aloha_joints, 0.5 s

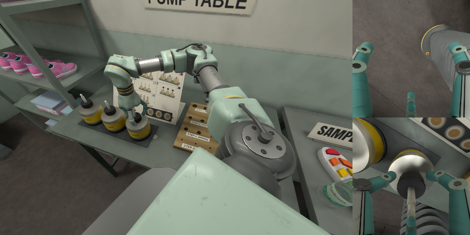R joints 91 48 -93 104 -124 106 5, 491 -255 108, 0 -1 -100, -95 -30 0, 64, tips 0 -40 147, 35 20 147, -34 20 146. L joints 95 84 -79 135 -123 126 -64, 301 383 188, 0 0 -100, 33 -95 0, 142, tips 0 82 147, 71 -41 147, -71 -41 147. Torso joints 445. Base. Head -50 48. Camera 76 -60 566, 43 -52 -74, -77 -64 0
[1.651, 1.471, -1.375, 2.350, -2.143, 2.194, -1.113, 1.00, 0.000, 0.082, 0.147, 0.071, -0.041, 0.147, -0.071, -0.041, 0.147, 1.587, 0.838, -1.630, 1.818, -2.161, 1.846, 0.090, 0.45, 0.000, -0.040, 0.147, 0.035, 0.020, 0.147, -0.034, 0.020, 0.146, 0.445, 0.000, 0.000, 0.000, -0.877, 0.836]

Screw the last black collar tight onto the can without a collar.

[1.651, 1.472, -1.375, 2.350, -2.143, 2.194, -1.113, 1.00, 0.000, 0.082, 0.147, 0.071, -0.041, 0.147, -0.071, -0.041, 0.147, 1.581, 0.839, -1.620, 1.815, -2.168, 1.859, 0.160, 0.35, 0.000, -0.030, 0.147, 0.027, 0.015, 0.147, -0.027, 0.016, 0.147, 0.445, 0.000, 0.000, 0.000, -0.877, 0.836]
